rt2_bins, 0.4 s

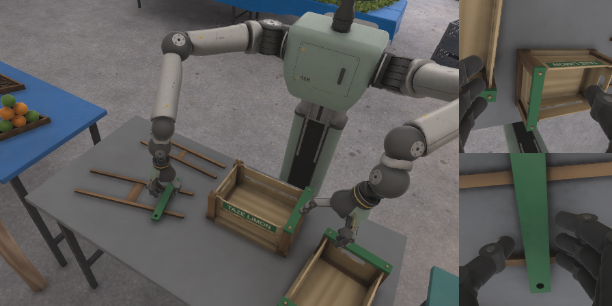R 576 -368 851, -1 0 -100, 26 -97 0, 39, tips 0 -30 145, 23 27 146, 0 27 147, -23 27 146. L 612 188 1115, 2 -36 -93, 3 -93 36, 99, tips 0 59 145, 23 -57 147, 0 -57 147, -23 -57 147. Base. Camera 1181 179 1827, -65 -32 -69, -49 87 6

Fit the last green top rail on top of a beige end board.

0 128 128 111 128 128 128 231 128 135 126 128 124 127 128 124 127 128 124 127 128 128 128 128 128 128 53 128 128 128 128 128 128 128 128 128 128 128 128 128 128 128
